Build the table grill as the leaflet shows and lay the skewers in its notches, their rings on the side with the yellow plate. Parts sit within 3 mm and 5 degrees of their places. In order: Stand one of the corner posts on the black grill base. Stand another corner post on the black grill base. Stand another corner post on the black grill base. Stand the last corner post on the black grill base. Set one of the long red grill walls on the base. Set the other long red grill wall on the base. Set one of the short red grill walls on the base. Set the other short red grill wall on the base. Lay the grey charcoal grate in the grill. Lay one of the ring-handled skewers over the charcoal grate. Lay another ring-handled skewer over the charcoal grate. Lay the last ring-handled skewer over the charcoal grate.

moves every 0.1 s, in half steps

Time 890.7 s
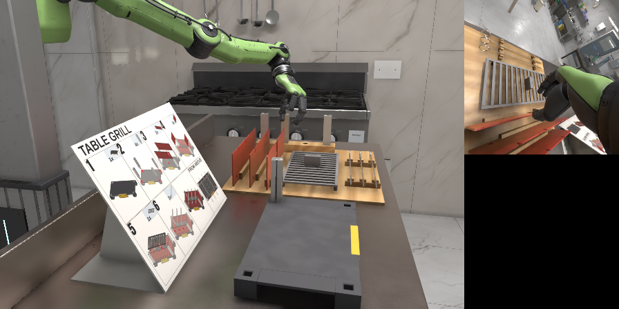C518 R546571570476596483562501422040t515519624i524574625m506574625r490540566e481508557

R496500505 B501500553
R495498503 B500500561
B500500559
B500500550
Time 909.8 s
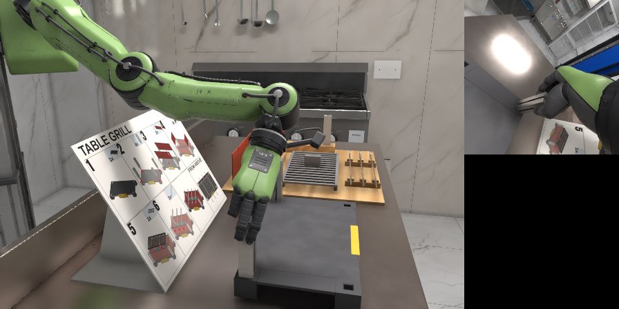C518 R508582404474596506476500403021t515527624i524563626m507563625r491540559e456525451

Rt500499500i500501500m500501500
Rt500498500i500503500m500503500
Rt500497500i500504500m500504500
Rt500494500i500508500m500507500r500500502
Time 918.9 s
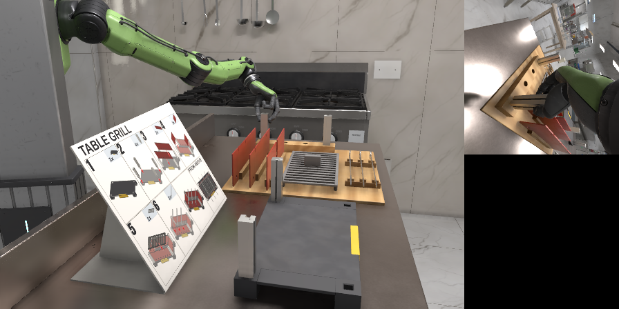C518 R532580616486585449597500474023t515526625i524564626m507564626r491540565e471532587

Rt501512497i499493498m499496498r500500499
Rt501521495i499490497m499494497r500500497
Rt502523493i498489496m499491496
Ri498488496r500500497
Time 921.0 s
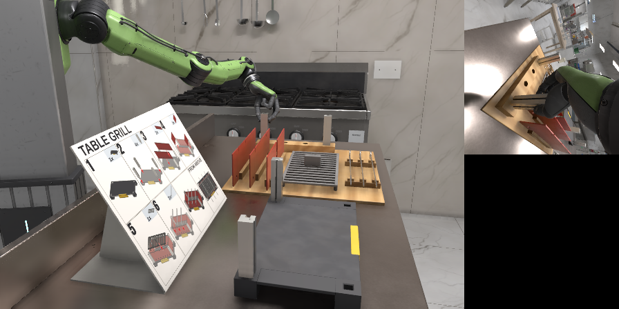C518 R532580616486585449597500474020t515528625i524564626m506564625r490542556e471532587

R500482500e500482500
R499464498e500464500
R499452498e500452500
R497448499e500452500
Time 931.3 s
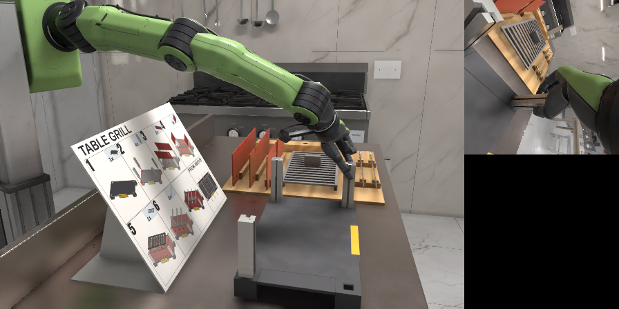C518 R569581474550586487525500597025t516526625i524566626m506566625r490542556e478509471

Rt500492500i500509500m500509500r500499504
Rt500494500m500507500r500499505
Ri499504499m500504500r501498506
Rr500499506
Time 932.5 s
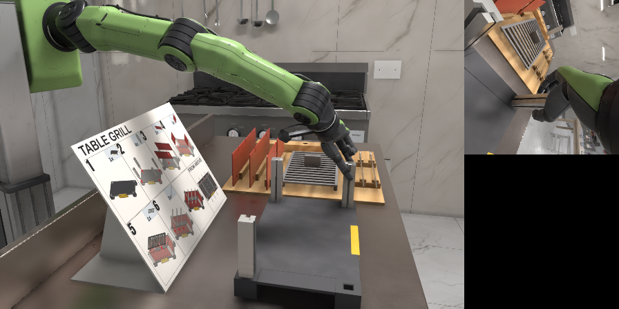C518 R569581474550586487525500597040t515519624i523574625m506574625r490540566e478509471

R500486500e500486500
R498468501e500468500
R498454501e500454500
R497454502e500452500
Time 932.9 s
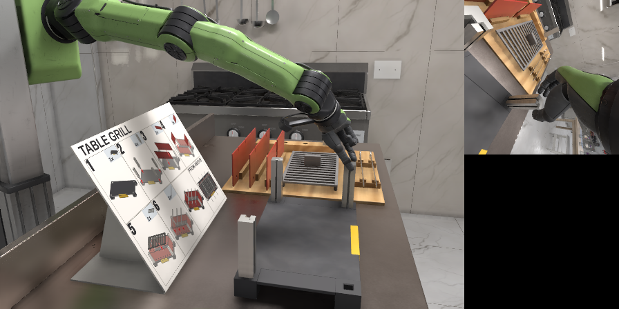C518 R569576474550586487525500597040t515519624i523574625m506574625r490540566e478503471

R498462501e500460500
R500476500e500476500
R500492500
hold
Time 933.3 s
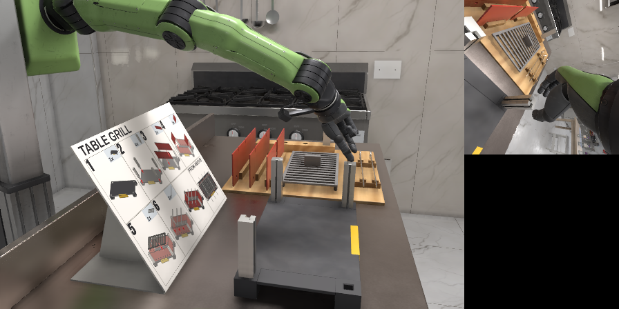C518 R569570474550586487525500597040t515519624i523574625m506574625r490540566e478498471

hold
hold
hold
B500500509
B500500525
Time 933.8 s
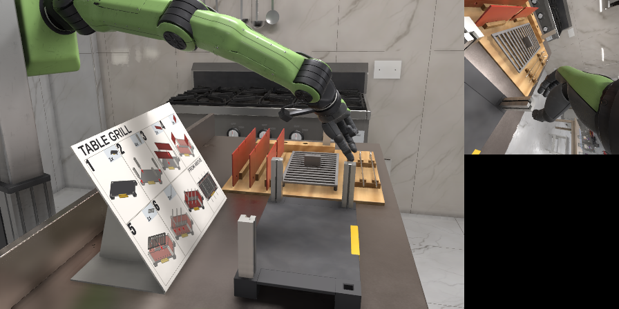C518 R570570477550586488524500597040t515519624i523574625m506574625r490540566e478498472

R501500504 B500500544
B500500558
R500498507 B500500566
B500500568
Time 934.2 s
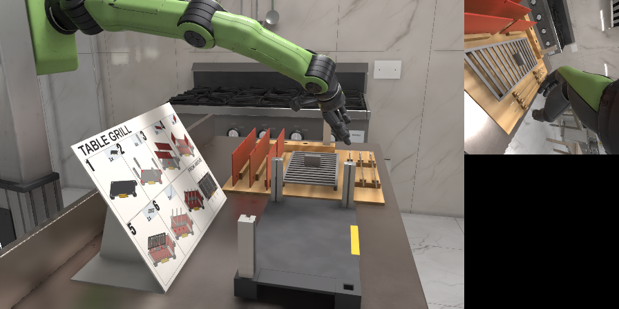C518 R575570508551586495510500600040t515519624i523574625m506574625r490540566e486498490

R498498501 B500500565
B500500556
B500500542
R499500498 B500500524
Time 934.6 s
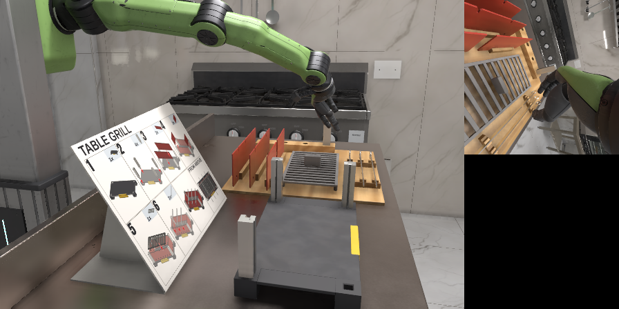C518 R576570545551586504492501600040t515519624i523574625m506574625r490540566e491498511

R499500496 B503500508
R500500493 B514500500
R499500496 B530500499
B545500499
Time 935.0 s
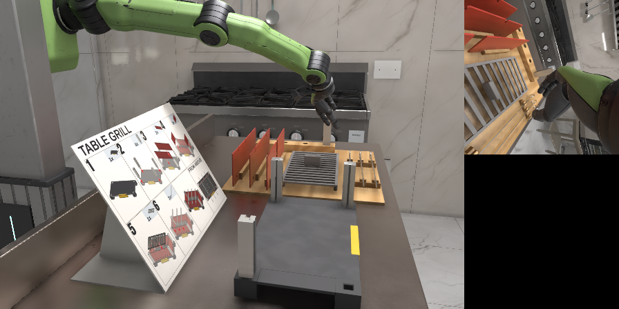C518 R577570552551586505492500600040t515519624i523574625m506574625r490540566e492498518

B553500500
B554500500
B548500500
B537500500
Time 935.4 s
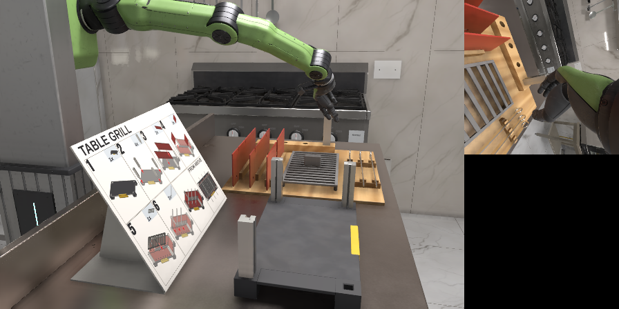C518 R583571575551586504492501600040t515519624i523574625m506574625r490540566e498498539

B520500500
hold
hold
hold
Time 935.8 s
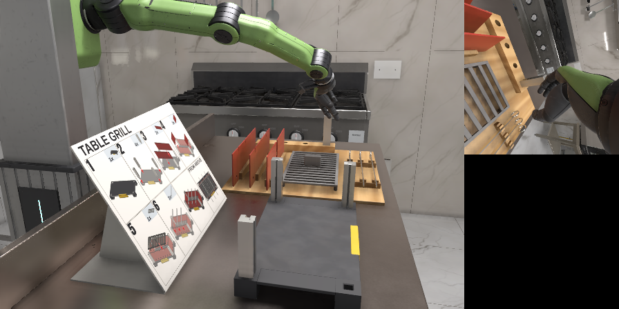C518 R584570576551586504492500600040t515519624i523574625m506574625r490540566e499498544

hold
hold
hold
hold
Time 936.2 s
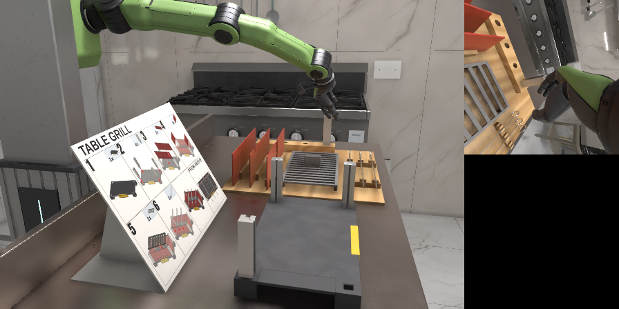C518 R584570577551586504492500600040t515519624i523574625m506574625r490540566e499498544

hold
R507492548499518506500
R511484598498536508500
R508480626500544507500
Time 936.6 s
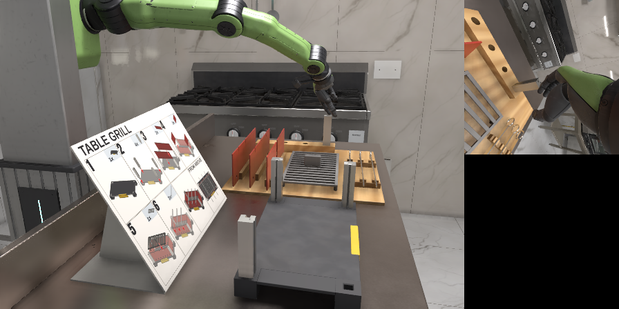C518 R585568589548588495508501600040t515519624i523574625m506574625r490540566e501493548

R500482617502544503500
R496490574503530501500
R498494530
R501498502500502500500
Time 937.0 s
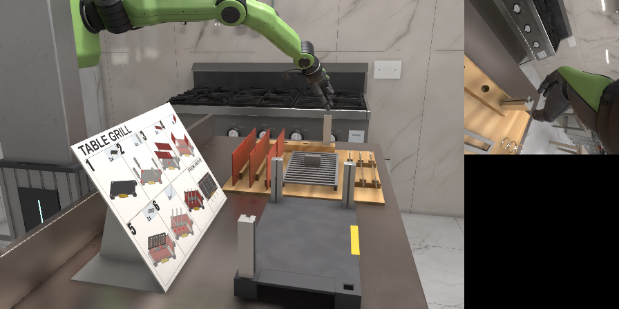C518 R585566602546588488526500597040t515519624i523574625m506574625r490540566e503485558

hold
hold
hold
R498500501
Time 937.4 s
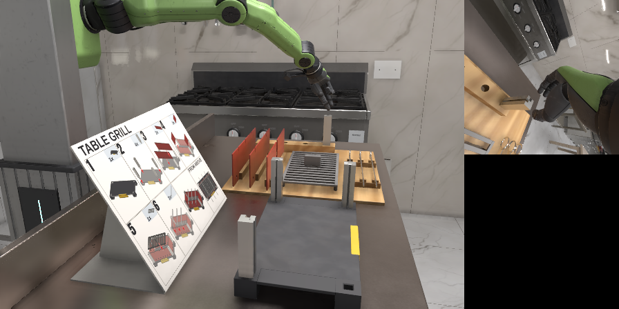C518 R585566602545588488525500597040t515519624i523574625m506574625r490540566e503485558

hold
R500504500
R500518500e500518500
R500534500e500534500
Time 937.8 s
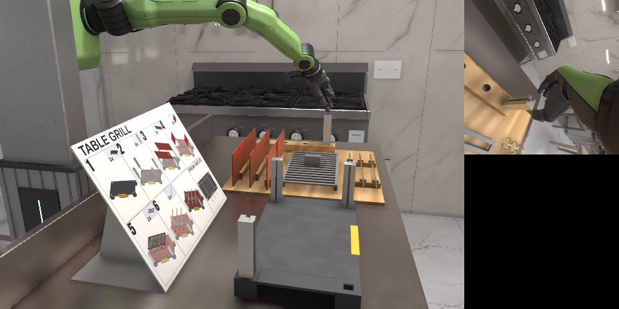C518 R585569601545588488525500597040t515519624i523574625m506574625r490540566e503487558

R500548500e499544498
R501552502e499548498
R501548502e500546500
R501536502e501540502
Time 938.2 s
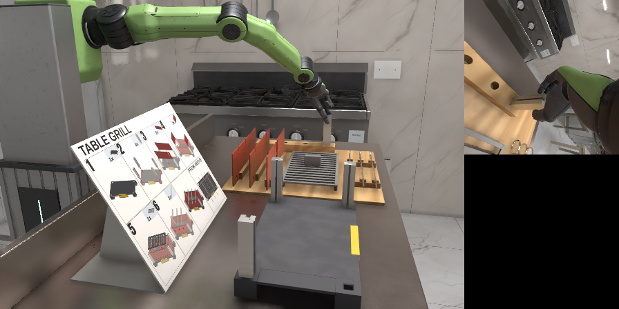C518 R585579601545588488526500597040t515519624i523574625m506574625r490540566e503496558

R501518502e500522500
hold
hold
hold
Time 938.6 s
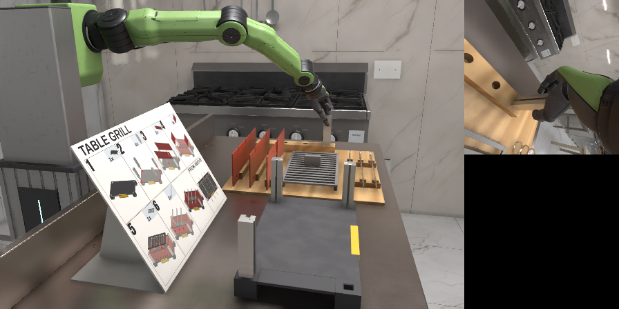C518 R585581602546588488525500597040t515519624i523574625m506574625r490540566e503499558

hold
Rt500502500i500498500m500497500
R500500500t500504500i500496500m500495500
Ri500496500m500495500
Rt499504500i500496500m500495500
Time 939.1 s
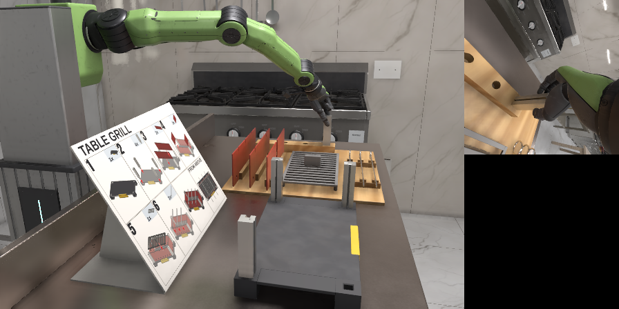C518 R585581602545588488525500597032t515522624i523570625m506569625r490540566e503499558

Ri500496500m500495500
Rt500503500i500496500m500495500
Rt500503500i500496500m500495500
Rt500503500i500496500m500495500
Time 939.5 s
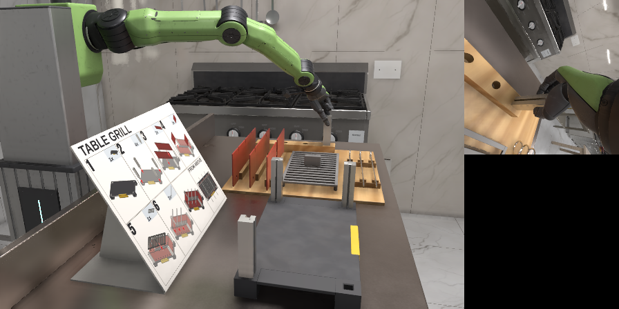C518 R585581602545588488525500597024t515525624i523565625m506564626r490540566e503499558

Rt500499500i500496500m500500499
Ri500495500
Rt500503500i500499500m500497499
Rt501512498i500497499m500493499r500500498
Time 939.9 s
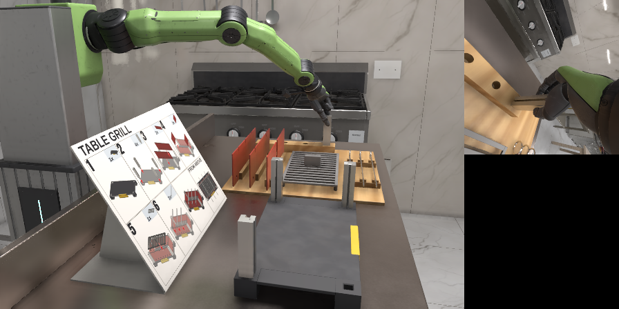C518 R585581602545588488525500597023t515524624i524563626m506563625r490540566e503499558

Rt502519495i499494497m500490497r500500497
Rt502521494i499492497m500489496
Ri499491497m499488495r500500497
Rm499488495r500500497
hold
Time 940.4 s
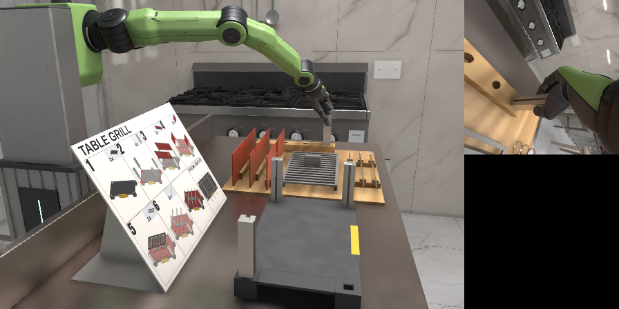C518 R585581602546588488525500597020t515527624i524563625m506562626r490540562e503499558

Rr500501497
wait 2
Rr500501497
hold
R498500501
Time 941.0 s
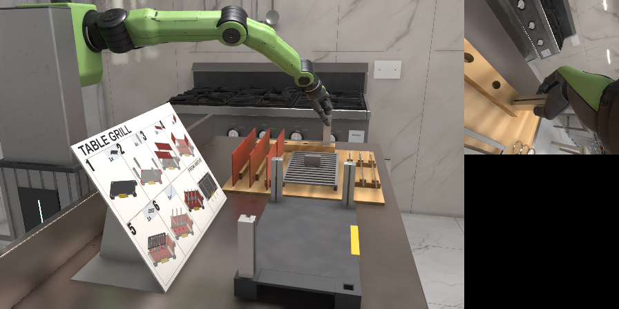C518 R585581602545588488525500597020t515527624i524562625m506562625r490542557e503499558

Rr500501499
hold
hold
Rt503520494
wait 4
Rt502520494
hold
hold
hold
R500496500
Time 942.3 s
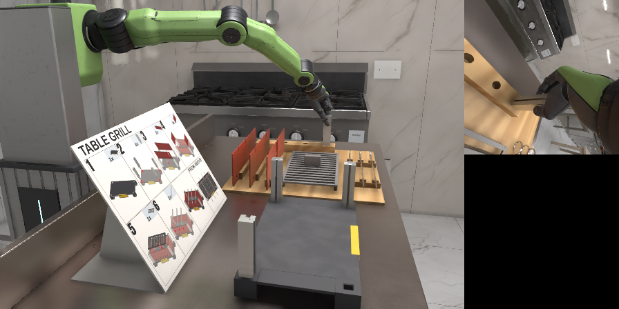C518 R585581602545588488525500597020t515527624i524562625m506562626r490543556e503499559

R500482500e500482500
R498464501e500464500
R498448501e500452500
R496446501e500452500
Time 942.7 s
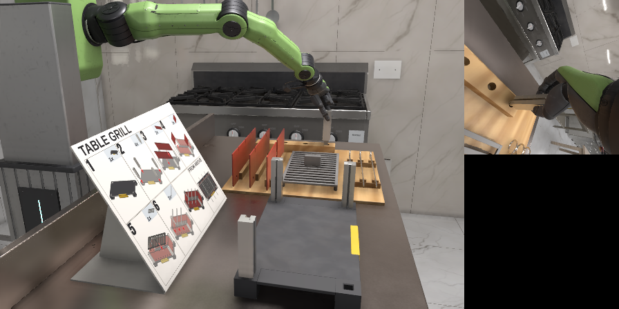C518 R585575602545588488525500597020t516527624i524563625m506562625r490543556e503493559

R497454499e500456500
R498468501e500468500
R500486500
hold
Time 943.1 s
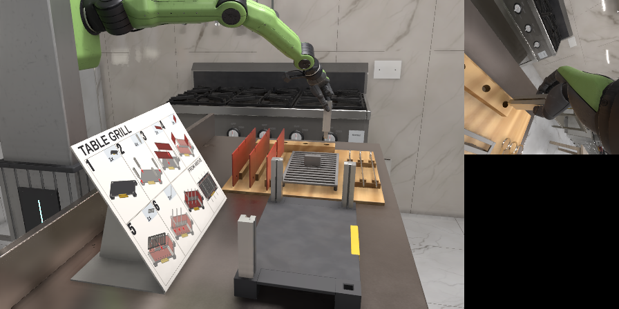C518 R585568602545588488525500597020t516527624i524563625m506562625r490543556e503486558

R500500500
hold
hold
R505498456497484499500
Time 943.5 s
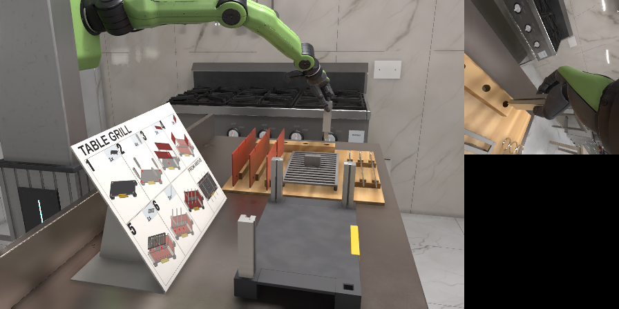C518 R585568601546588488524501597020t516527624i524563625m506562625r490543556e503486558

R508500409497468499500
R505502382497462499500
R496502388498464497500
R494500428498476497500
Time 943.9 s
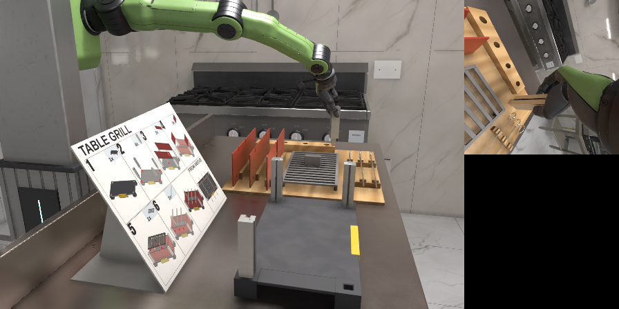C518 R586569579549587499499502600020t516526624i524563625m506562625r490543556e501495548

R495498474
R497496499
hold
hold
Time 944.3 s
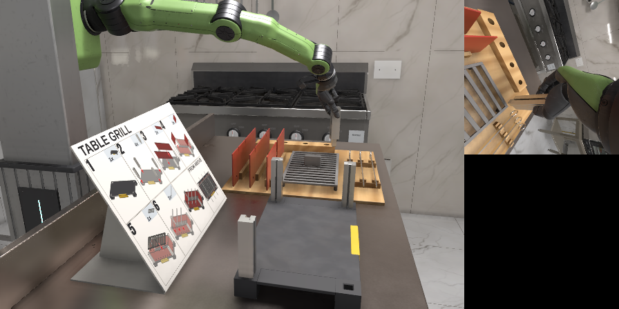C518 R586569578549587499497503600020t516526624i524563625m506562625r490543556e500496546

hold
B498500500
B493500500
B484500500
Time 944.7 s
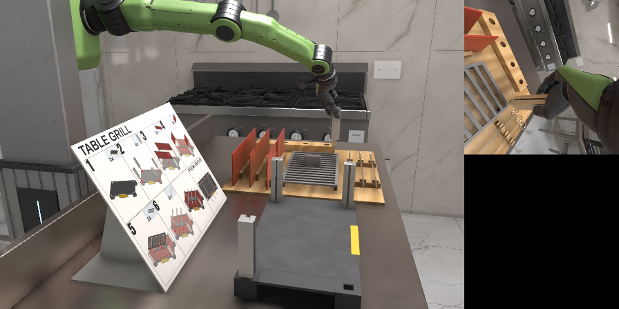C518 R585569577549587499497503600020t516526624i524563625m506562625r490543556e500496545

B475500500
B467500500
B460500499
B453500499
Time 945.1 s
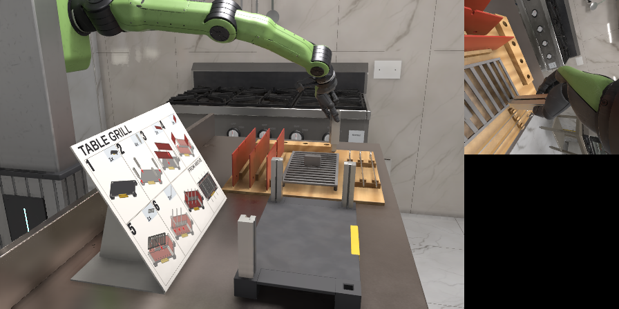C518 R581569562549587499497503600020t516526624i524563625m506562625r490543556e497496533

B446500500
B440500500
B435500500
B432500499
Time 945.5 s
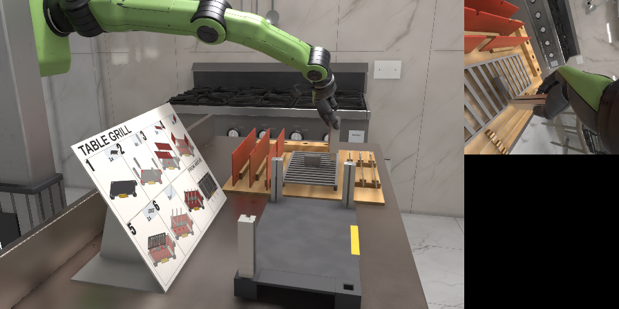C518 R575569537549587499497503600020t516526624i524563625m506562625r490543556e490496509

B429500499
B428500499
B426500500
B427500500
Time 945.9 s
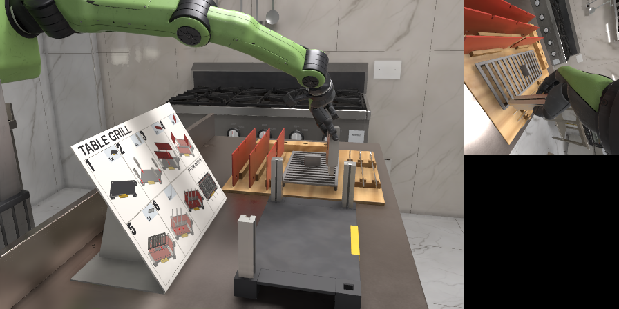C518 R567569507549587499497503600020t516526624i524563625m506562625r490543556e482496480

B428500499
B430500499
B434500499
B438500500
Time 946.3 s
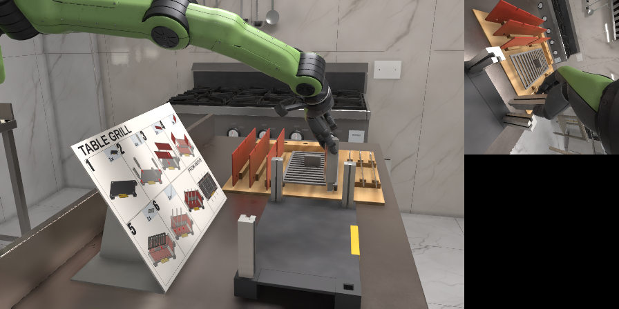C518 R559569479549587499498503600020t516526624i524563625m506562625r490543556e474496451

B443500500
B449500500
B457500500
B464500500
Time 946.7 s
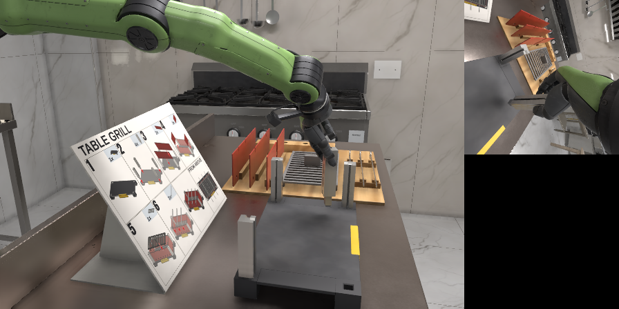C518 R553568459549587499498502600020t516526624i524563625m506562625r490543556e469496430

B471500500
B479500499
B488500499
B496500497
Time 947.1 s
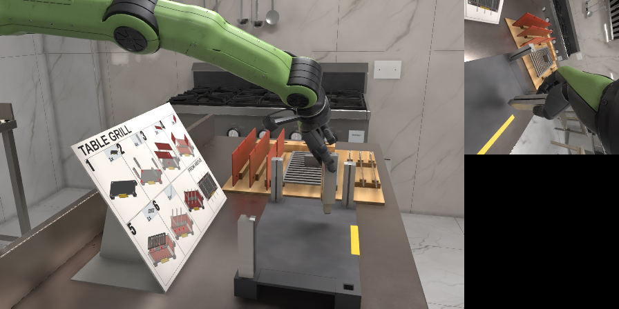C518 R551568451549587499498502600020t516526624i524563625m506562625r490543556e466496421

B500500486
B501500468
R499498496 B500500450
B500500439
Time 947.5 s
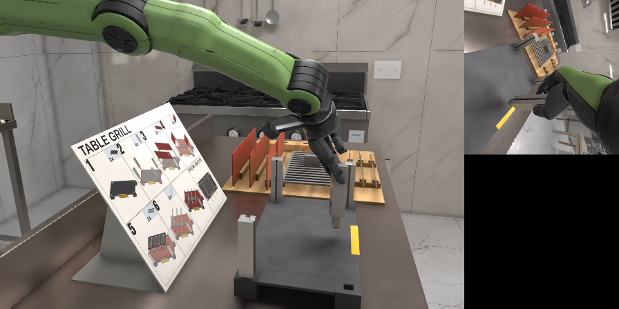C518 R552569430548587493508503600020t517526624i524563625m506562625r490543556e465496411

R498498489 B500500435
B500500440
B500500451
R500496507 B500500468
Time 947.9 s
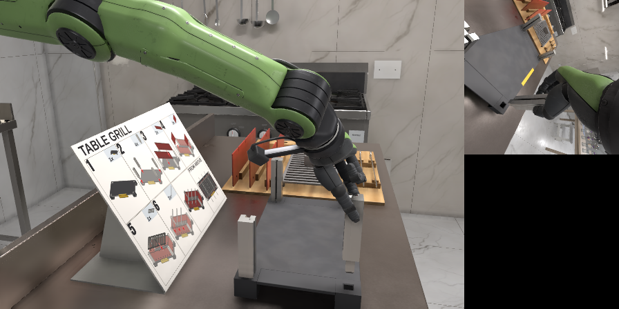C518 R548569394547587486524503597020t516526624i524563625m506562625r490543556e458496389

hold
R500498507
R500498507
hold
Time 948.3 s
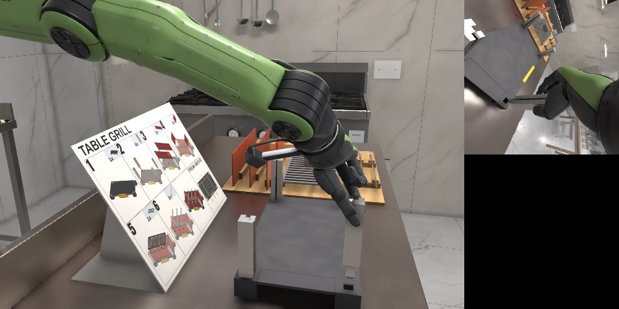C518 R548569393546587485525503597020t517526624i524563625m506562625r490543556e457496386

hold
hold
R499498506
R500498512500498500500
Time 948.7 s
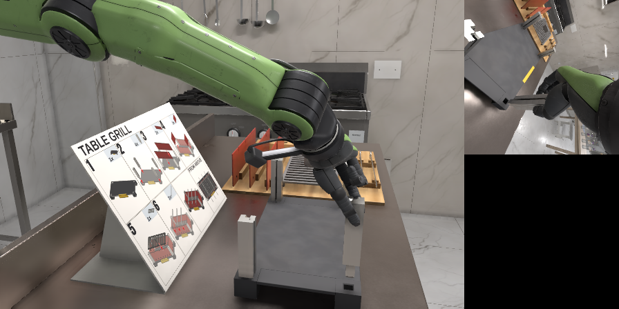C518 R548569393546587486525503597020t517526624i524563625m506562625r490543556e457496386

R500496512
R500496507
R499498503
hold
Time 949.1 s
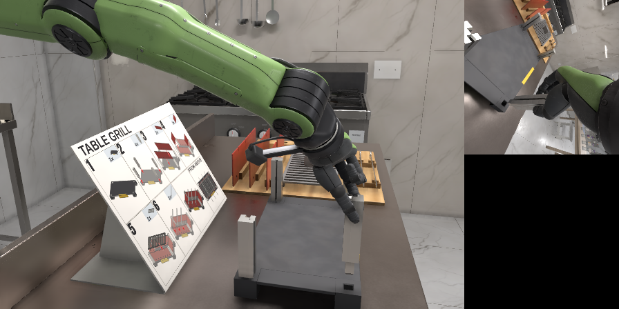C518 R548568395547587486524503597020t517526624i524563625m506562625r490543556e458495387

hold
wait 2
R500508500e500510500
R500524500e500528500
R500540500e500542500
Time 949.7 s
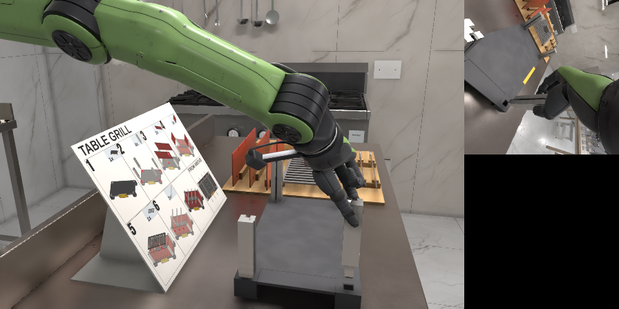C518 R548571395547587486524503597020t517526624i524563625m506562625r490543556e458498387

R500548500e499546498
R500548500e499548498
R500538500e500542500
R501520502e499524498
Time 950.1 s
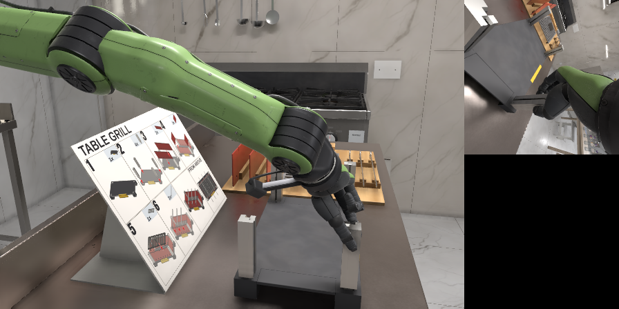C518 R548581395547587486524503597020t516526624i524563625m506562625r490543556e458508387

hold
hold
hold
hold
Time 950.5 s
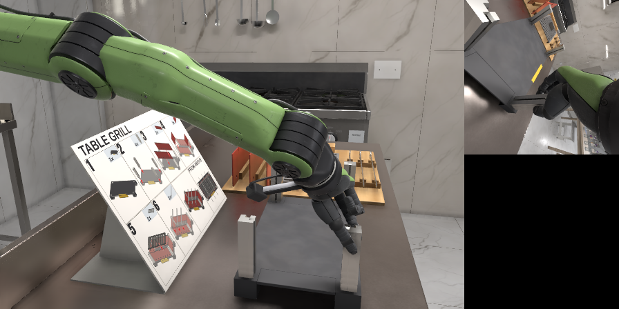C518 R548582395547587486524503597020t516526624i524562625m506562625r490543556e458509387

R498500501
Rt501510498i499496499m500494498
Rt501500500i500500501m500499500
Rt500499500i500502500m500502500
Rt500498500i500503500m500503500
Rt500497500i500504500m500504500
